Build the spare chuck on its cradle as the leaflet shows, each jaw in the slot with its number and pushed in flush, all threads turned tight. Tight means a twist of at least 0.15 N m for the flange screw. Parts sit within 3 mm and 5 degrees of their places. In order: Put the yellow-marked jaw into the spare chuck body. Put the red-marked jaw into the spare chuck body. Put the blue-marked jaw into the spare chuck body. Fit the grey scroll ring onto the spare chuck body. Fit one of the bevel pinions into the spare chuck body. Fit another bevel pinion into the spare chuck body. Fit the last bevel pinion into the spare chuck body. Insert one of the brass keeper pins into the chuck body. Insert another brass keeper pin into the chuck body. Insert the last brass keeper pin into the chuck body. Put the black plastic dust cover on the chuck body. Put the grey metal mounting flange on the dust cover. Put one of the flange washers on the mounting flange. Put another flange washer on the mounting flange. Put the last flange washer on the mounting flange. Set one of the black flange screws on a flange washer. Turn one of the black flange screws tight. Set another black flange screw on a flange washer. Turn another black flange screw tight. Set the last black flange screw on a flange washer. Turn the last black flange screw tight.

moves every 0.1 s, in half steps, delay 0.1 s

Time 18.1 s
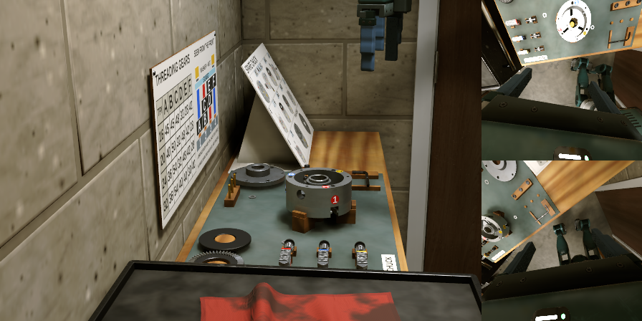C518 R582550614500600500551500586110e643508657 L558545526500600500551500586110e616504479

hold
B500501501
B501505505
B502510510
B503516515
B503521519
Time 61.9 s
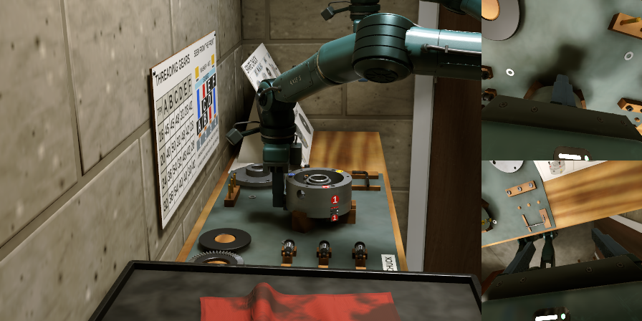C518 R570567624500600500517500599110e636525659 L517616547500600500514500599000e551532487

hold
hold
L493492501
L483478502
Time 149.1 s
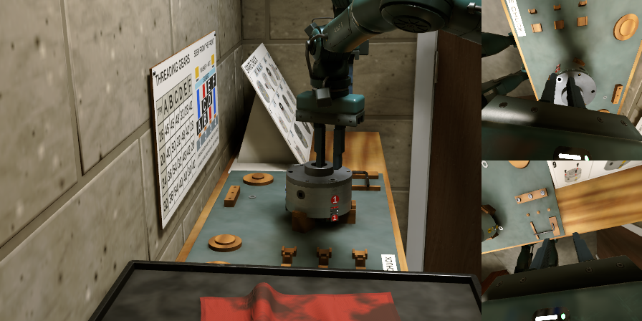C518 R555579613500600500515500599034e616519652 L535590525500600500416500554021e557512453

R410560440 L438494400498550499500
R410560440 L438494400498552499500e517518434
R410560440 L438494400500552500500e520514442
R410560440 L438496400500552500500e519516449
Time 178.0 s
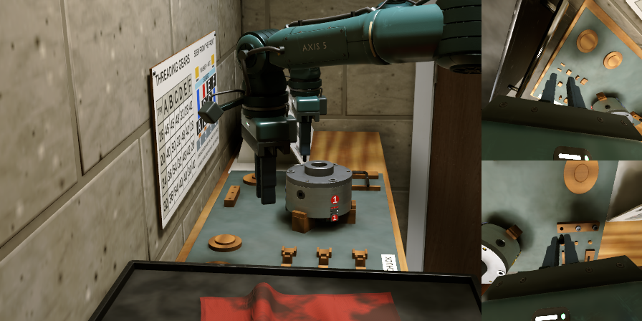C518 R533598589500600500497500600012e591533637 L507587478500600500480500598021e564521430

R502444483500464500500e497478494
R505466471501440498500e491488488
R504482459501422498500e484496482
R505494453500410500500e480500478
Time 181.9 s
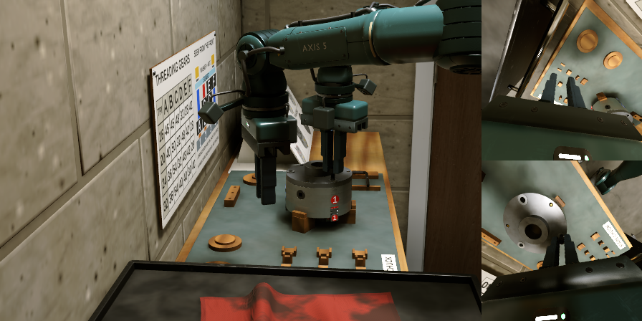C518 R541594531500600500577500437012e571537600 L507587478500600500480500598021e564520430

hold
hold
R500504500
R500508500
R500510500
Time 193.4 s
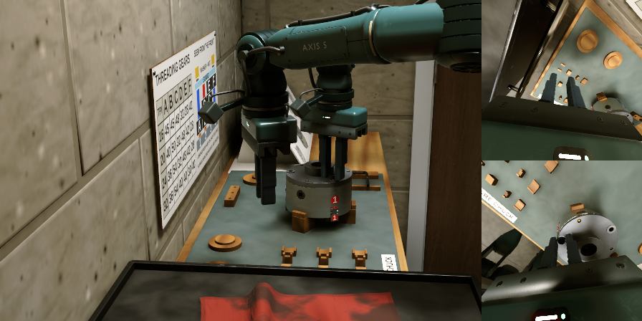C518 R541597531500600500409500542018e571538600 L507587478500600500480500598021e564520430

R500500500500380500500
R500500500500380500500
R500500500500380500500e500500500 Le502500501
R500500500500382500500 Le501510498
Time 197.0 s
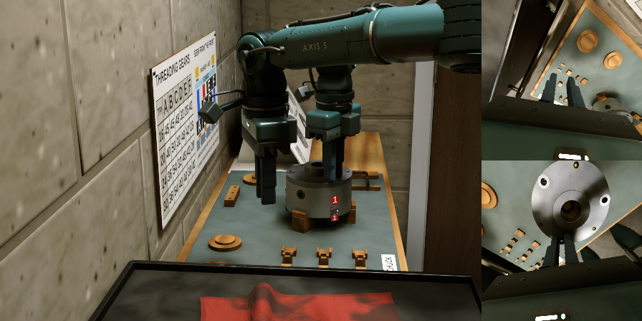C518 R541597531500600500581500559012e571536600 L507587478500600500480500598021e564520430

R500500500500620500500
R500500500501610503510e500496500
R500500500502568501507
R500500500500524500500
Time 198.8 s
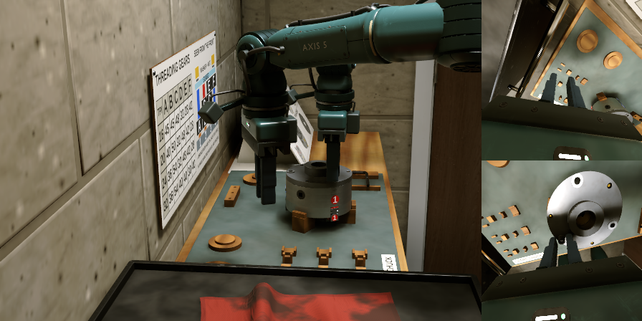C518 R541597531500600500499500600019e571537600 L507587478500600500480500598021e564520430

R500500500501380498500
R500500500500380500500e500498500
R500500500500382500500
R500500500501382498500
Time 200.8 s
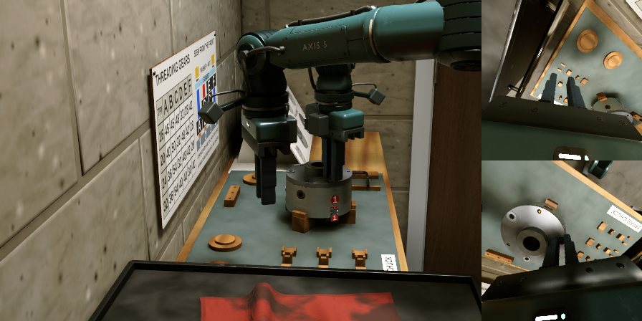C518 R541597531500600500551500414012e571539600 L507587478500600500480500598021e564519431

R500500500502596501500
R500500500502616501500e499498497
R500500500502618501500 Le499508497
R500500500501618503500
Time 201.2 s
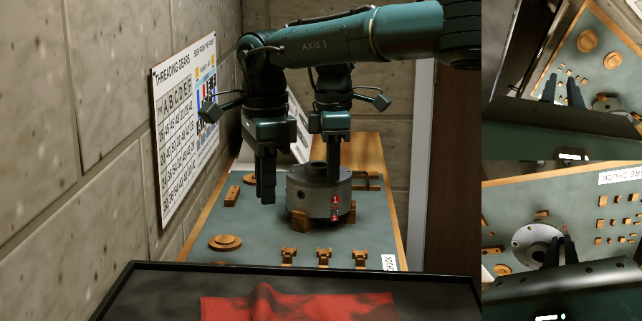C518 R541597531500600500474500403012e571539600 L507587478500600500480500598021e564520430

R500500500501618503500e500498500
R500500500500620500500
R500500500500620500500e499494497
R500500500500620500500
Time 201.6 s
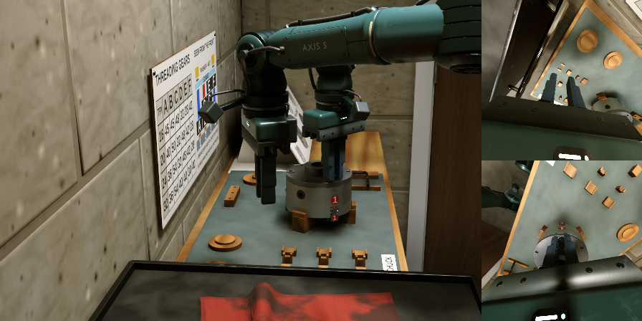C518 R541597531500600500408500460012e571539600 L507587478500600500480500598021e564520430

R500500500500620500500
R500500500501620503500e500496500 Le502500501
R500500500501618503500
R500500500500618500500
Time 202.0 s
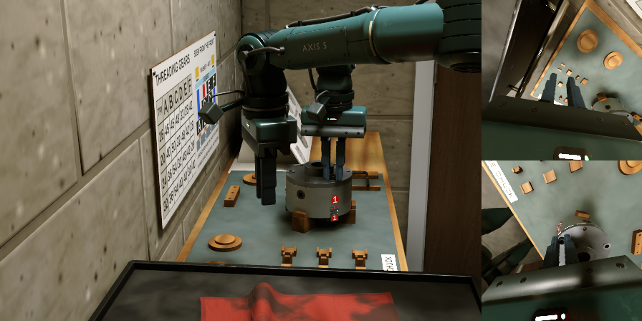C518 R541597531500600500412500547012e571538600 L507587478500600500480500598021e564520430

R500500500500620500500e499494497
R500500500500620500500
R500500500499620502500
R500500500501620503500e499496497
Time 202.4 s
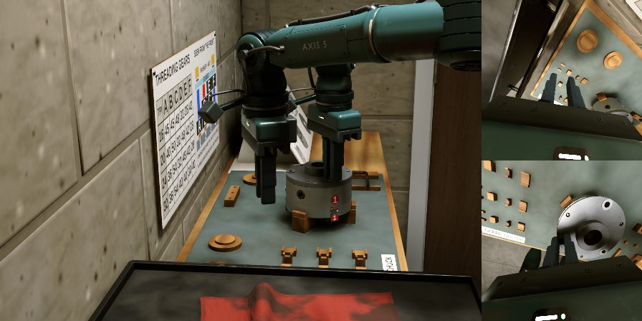C518 R541597531500600500482500598012e571538600 L507587478500600500480500598021e564520430

R500500500500618500500
R500500500500618500500
R500500500500620500500e499492497
R500500500502620501500
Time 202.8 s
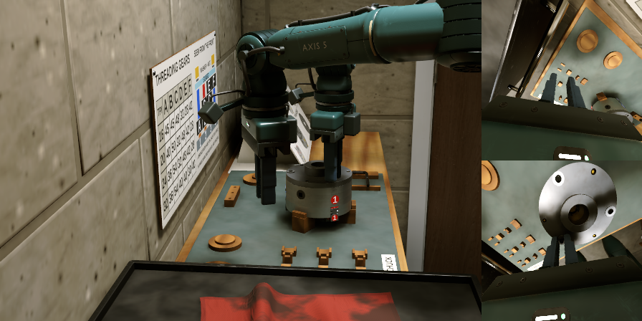C518 R541597531500600500566500575012e571537600 L507587478500600500480500598021e564520430

R500500500502618501500
R500500500501618503500
R500500500499612502510e500494500
R500500500500570500507
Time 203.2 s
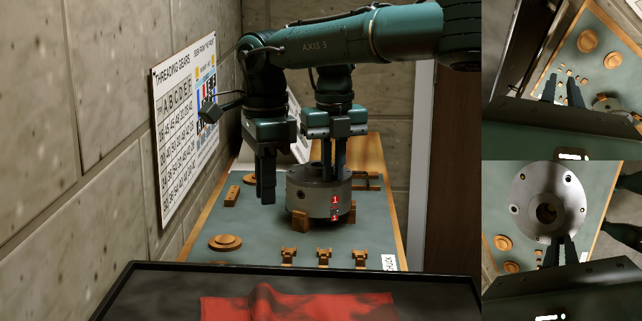C518 R541597531500600500600500498012e571536600 L507587478500600500480500598021e564520430

hold
hold
hold
hold
R500500500500452500500
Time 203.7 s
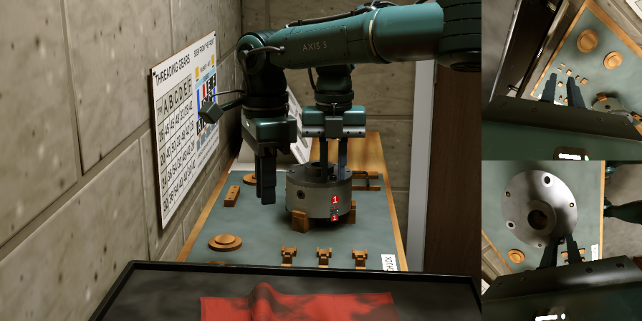C518 R541597531500600500600500492019e571536600 L507587478500600500480500598021e564520430

R500500500500402500500
R500500500500386500500e500500500
R500500500498384499500
R500500500499382497500
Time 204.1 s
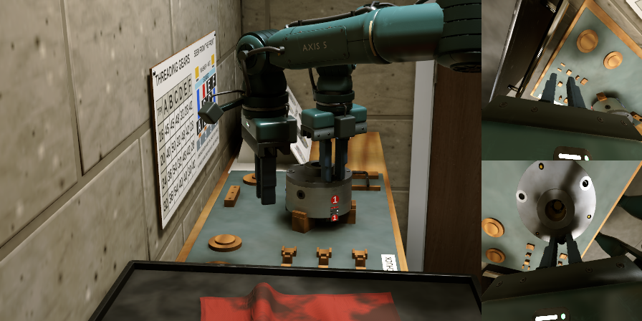C518 R541597530500600500579500562019e571537600 L507587478500600500480500598021e564520430

R499500502501382498500e500504500
R500500500500384500500
R500500500500384500500
R500500500500382500500e500500500
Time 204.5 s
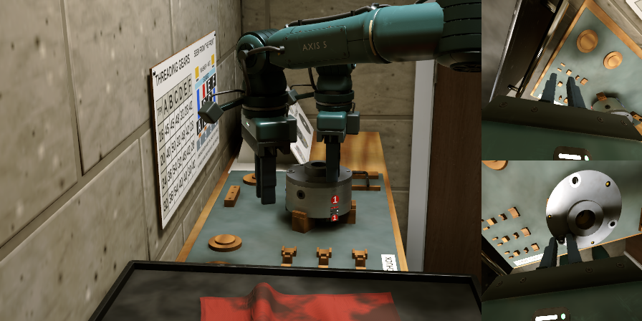C518 R541597531500600500502500600019e571538600 L507587478500600500480500598021e564520430

R500500500498384499500
R500500500499384497500
R500500500501382498500e498500495
R500500500500384500500
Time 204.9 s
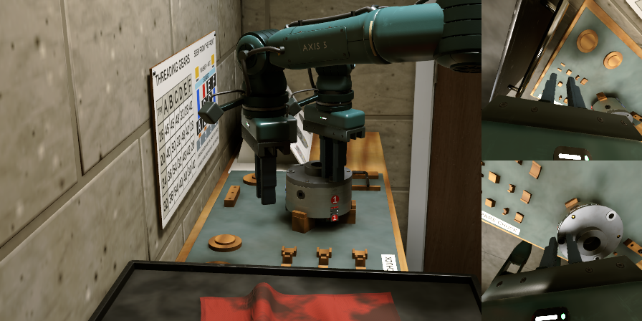C518 R541597531500600500424500565019e571538600 L507587478500600500480500598021e564520430

R500500500500384500500
R500502500500384500500e500502500
R500500500500382500500
R500498500500382500500
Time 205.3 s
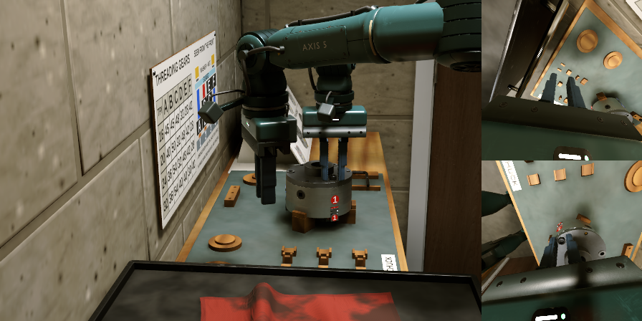C518 R541597531500600500404500473019e571539600 L507587478500600500480500598021e564520430

R500500500501384498500e500498500 Le500502500
R500500500501382498500
R500500500500384500500
R500500500498384499500e500498500
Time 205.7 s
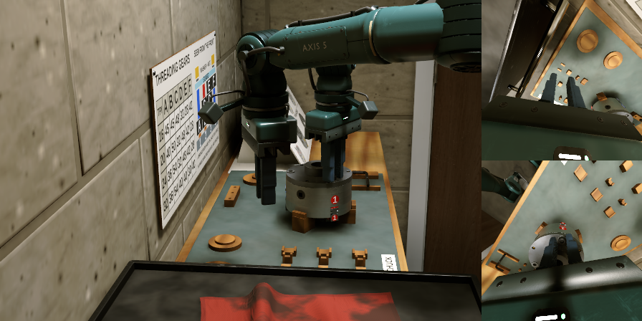C518 R541597531500600500460500408019e571539600 L507587478500600500480500598021e564520430

R500500500498382499500
R500500500500384500500
R500500500500384500500
R500500500500384500500e499498497
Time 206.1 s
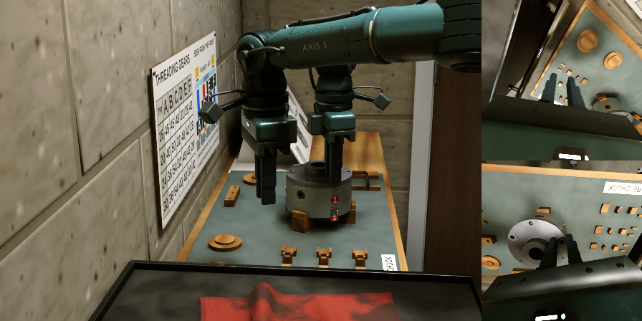C518 R541597531500600500535500406019e571540600 L507587478500600500480500598021e564520430

R500500500501392498482
R500500500501432498500
R500500500500476500500
hold
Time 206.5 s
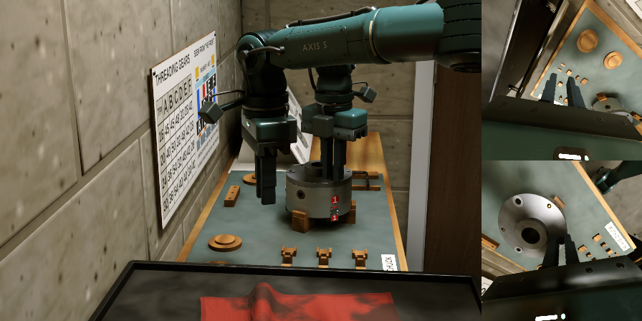C518 R541597531500600500577500436012e571539600 L507587478500600500480500598021e564520430

R500500500500508500500
R500500500500548500500
R500498500499592502500e501496503
R500498500499614502500
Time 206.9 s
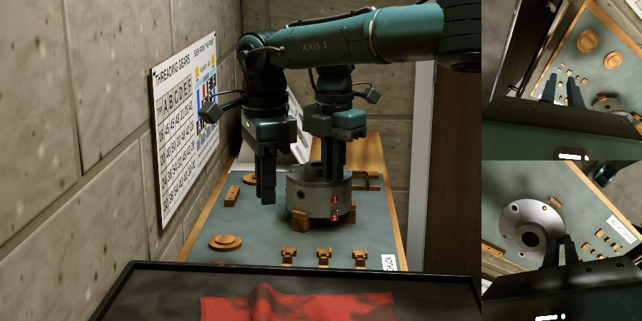C518 R541597531500600500550500413012e571539600 L507587478500600500480500598021e564520430

R500498500500616500500
R500496500500618500500e499496497
R500496500502618501500
R500496500502618501500
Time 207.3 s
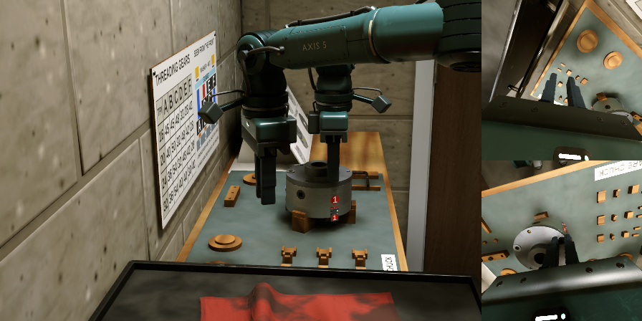C518 R541597530500600500465500406012e571539600 L507587478500600500480500598021e564520430

R500496500501616503500e500492500 Le500502500
R499496502501616503500
R499496502500616500500
R499496502500616500500e499494497
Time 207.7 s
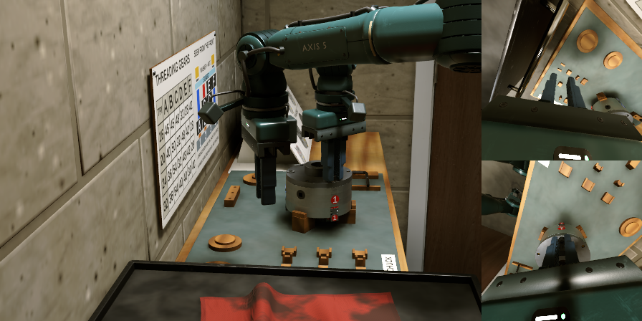C518 R541597530500600500406500467012e571539600 L507587478500600500480500598021e564520430

R499496502502618501500
R500496500502618501500
R500496500499616502500e500492500
R500496500499616502500
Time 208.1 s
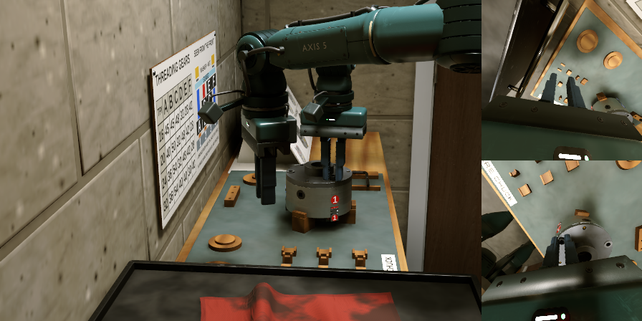C518 R541597530500600500414500552012e571538600 L507587478500600500480500598021e564520430

R500496500502618501500
R500496500502618501500
R500496500499616502500e500490500
R500496500499616502500
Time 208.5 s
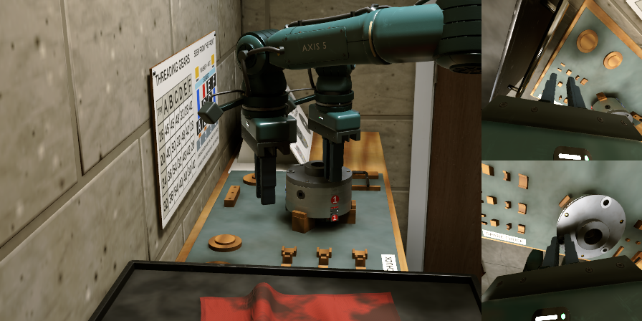C518 R541597531500600500486500599012e571537600 L507587478500600500480500598021e564520430

R500496500500616500500
R500496500500618500500
R500496500502618501500e502490501
R500498500501618503500
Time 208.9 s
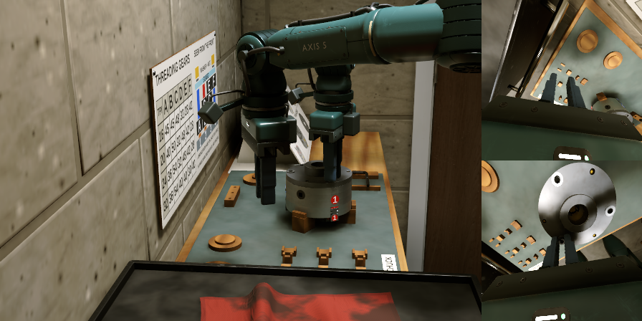C518 R541597531500600500567500575013e571536600 L507587478500600500480500598021e564520430

R501498498499618502500
R501498498499618502500
R500498500500612500500e499492497
R500500500500568500500
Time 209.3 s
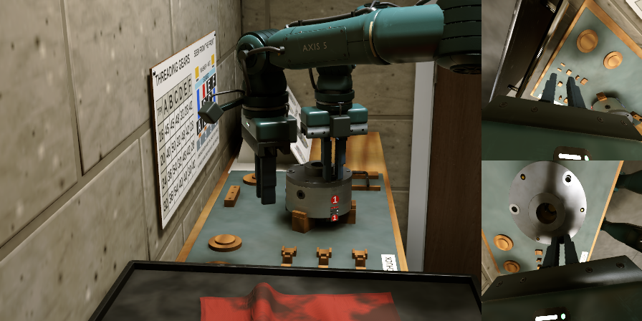C518 R541597531500600500600500498011e571535600 L507587478500600500480500598021e564520430

R500500500500524500500
R500500500500506500500
hold
hold
R500500500500502500510
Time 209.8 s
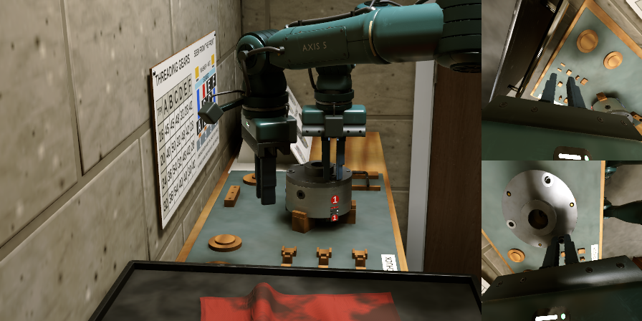C518 R541597531500600500599500488011e571535600 L507587478500600500480500598021e564520430

R500500500500502500509
hold
hold
R500496500
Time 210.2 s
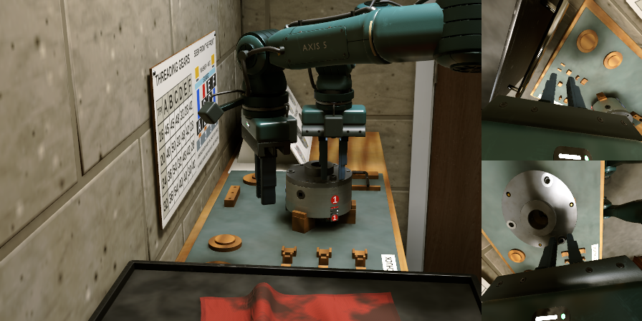C518 R541597531500600500599500487020e571535600 L507587478500600500480500598021e564520430

R500480500
R499466506500494500504
R497466539500470500500
R496476575500446500500
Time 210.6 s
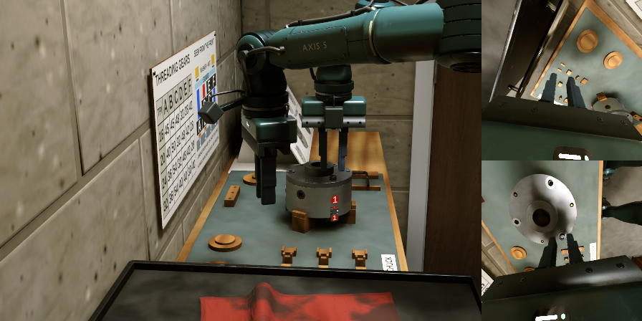C518 R540591536500600500600500502024e572533603 L507587478500600500480500598021e564520430

R495488602500428500500
R493496614501418498500
R492500616499414497500e541504584
R492502616499414497500e547498580
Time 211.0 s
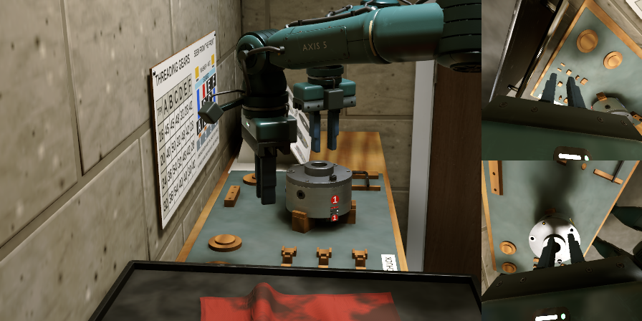C518 R538590558500600500585500552024e579533621 L507587478500600500480500598021e564520430

R493500617500414500500
R494500615500414500500
R494502613501416498500
R494506608501420498500
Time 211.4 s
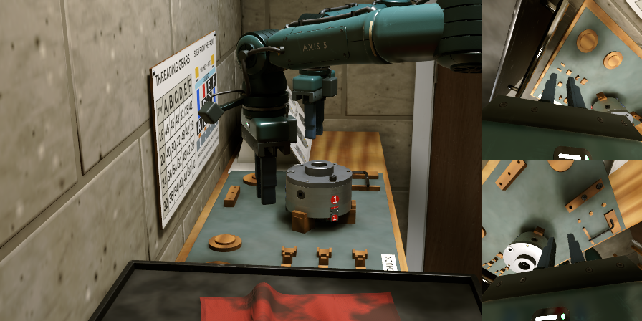C518 R537590583500600500537500593024e590535637 L507587478500600500480500598021e564520430

R493516589500434500500
R495530568500450500500
R497550539502468501500e512514511
R498562520502484501500
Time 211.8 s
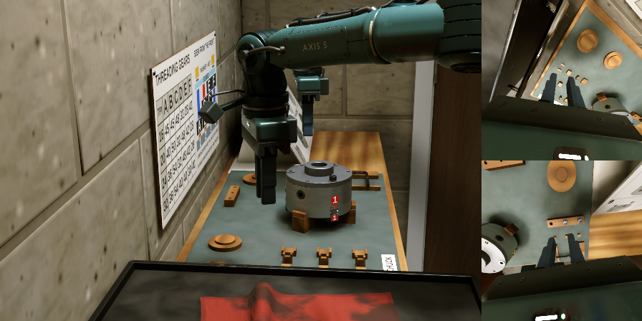C518 R535597598500600500499500600024e596538643 L507587478500600500480500598021e564520430

R499566506
R501564503
R500548500
R500528500
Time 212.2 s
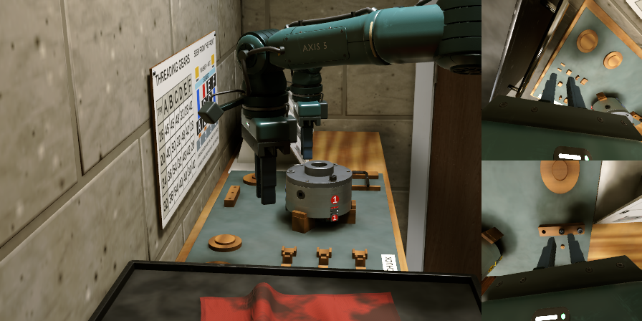C518 R535609599500600500497500600024e596543643 L507587478500600500480500598021e564520430

R501514498
hold
hold
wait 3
R500506500
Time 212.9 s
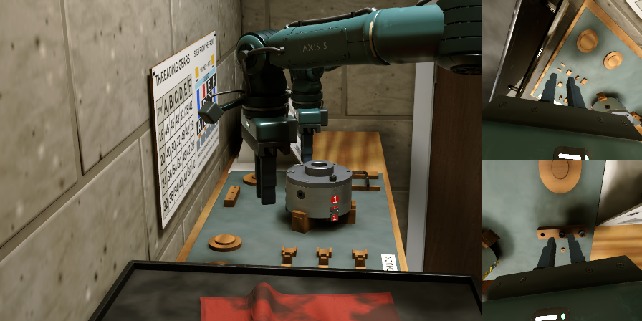C518 R535611599500600500497500600024e596544642 L507587478500600500480500598021e564521430

R499512502
R499520502
R499526502
R500522500
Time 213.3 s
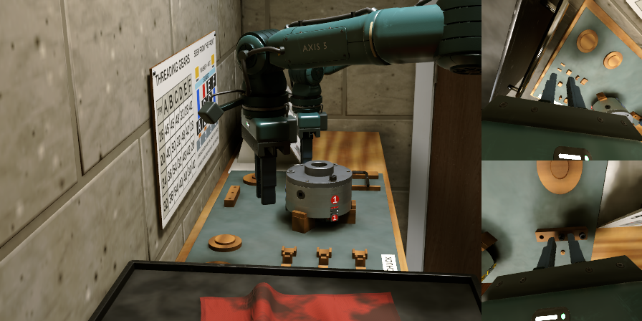C518 R535615599500600500497500600024e596546642 L507587478500600500480500598021e564521430

R498514499
hold
R500502500
R500500500500500500476
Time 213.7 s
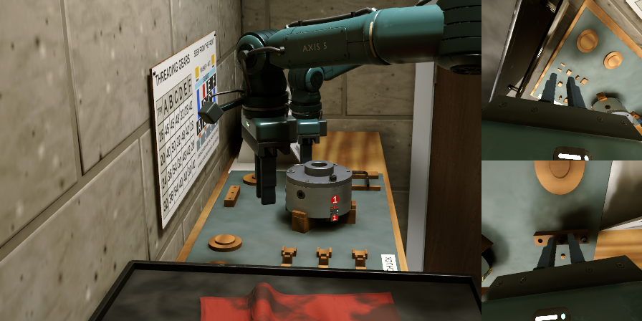C518 R535617599500600500497500600024e596547642 L507587478500600500480500598021e564520430

hold
hold
hold
hold
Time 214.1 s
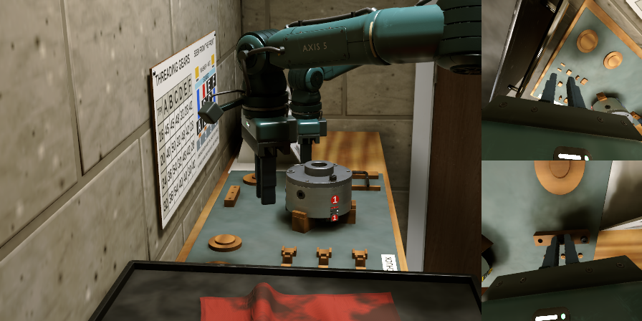C518 R535617599500600500497500600012e596547642 L507587478500600500480500598021e564520430

hold
R500482500
R500460500
R500436500e501470503
R501418498e501460503
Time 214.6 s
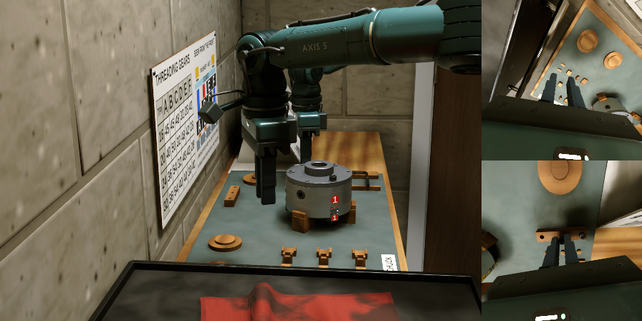C518 R535609599500600500497500600012e596544643 L507587478500600500480500598021e564520430

R499412497e502460501 Le500498500
R499416497501494498500e502468501
R499428490501480498500e496474495
R495444479498462499500e490476490
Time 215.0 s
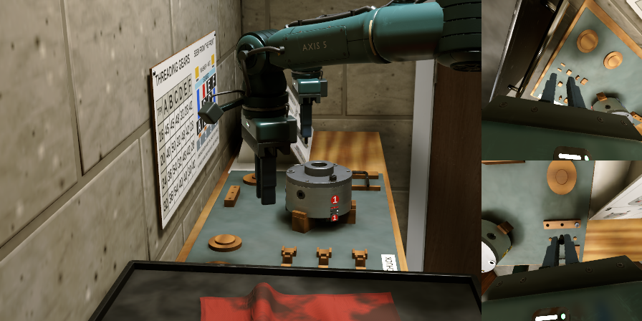C518 R535591598500600501490499600012e596536642 L507587478500600500480500598021e564519430

R492468468498438499500e481482481
R489484458500416500500
R487494452500404500500
R486496449500400500500
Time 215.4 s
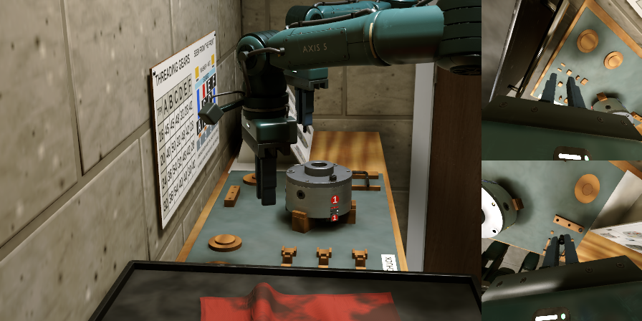C518 R533586590500600500437500578012e591534637 L507587478500600500480500598021e564520430

R487502448500398500500e468500467
R487502448500396500500e473500470
R486500449500398500500e474498468
R487500448500396500500e473502465
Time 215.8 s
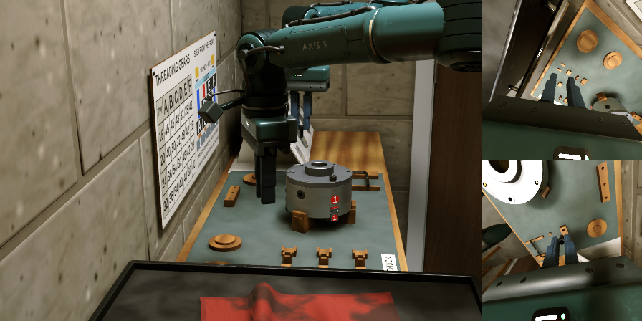C518 R530586578500600501401500511012e585534630 L507587478500600500480500598021e564520430

R487500448498396499500e473504462
R487502448498396499500e474500461
R486500449500396500500
R486498449499396502500
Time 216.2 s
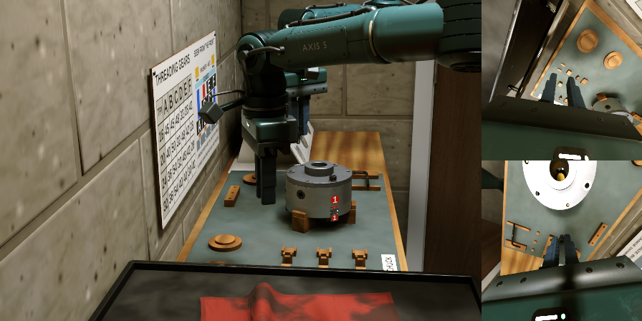C518 R527586567500600500422500438012e579534622 L507587478500600500480500598021e564520430

R489500449500398500500
R489500449500398500500
R487500448500396500500e481496456
R486502449500396500500e480498453
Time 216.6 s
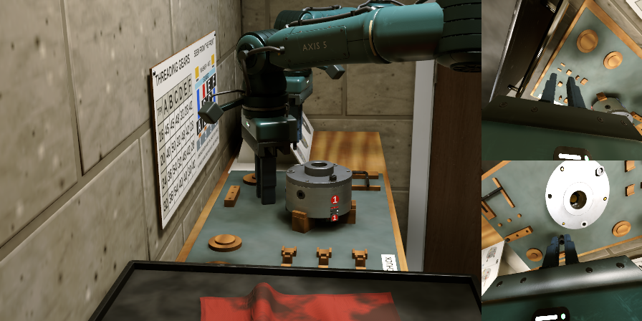C518 R525586555500600500488500401012e575535612 L507587478500600500480500598021e564520430

R486502449500400500500e484504455
R489508453498408499500e486506458
R492520468498436499500e492508473
R497530485500466500500
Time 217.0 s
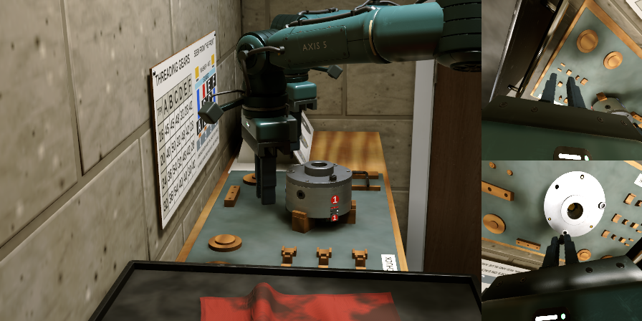C518 R523589546500600500550500413012e572536603 L507587478500600500480500598021e564520430

R498522495500486500500
hold
hold
hold
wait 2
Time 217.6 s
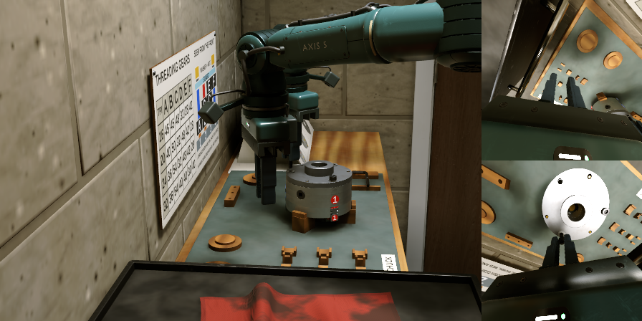C518 R523591545500600500555500417012e571538603 L507587478500600500480500598021e564520430

hold
R499502502
R499506502
R500508500
R500508500
R500508500
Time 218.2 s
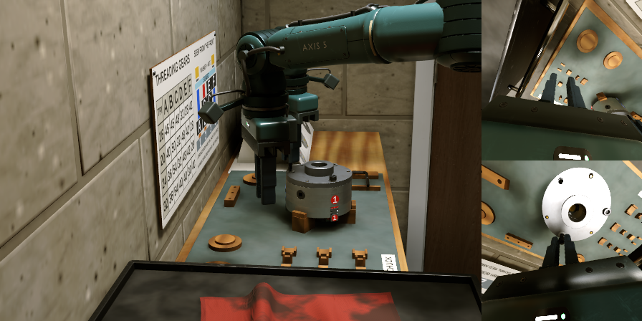C518 R522593545500600500555500417012e571538603 L507587478500600500480500598021e564520430

R500506500
R500506500
R500506500
hold
